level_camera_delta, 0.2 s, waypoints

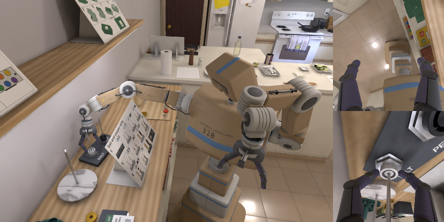R -432 844 844, 7 93 -35, 98 0 19, 42, tips 0 -29 146, 0 30 146. L 256 560 444, 0 100 0, -83 0 55, 126, tips 0 75 146, 0 -74 147. Base. Camera 902, 0 56 83, 100 -1 0

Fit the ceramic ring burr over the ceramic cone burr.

R500473500500500500513t500492500i500507500 L500500500500500500500 B500500500
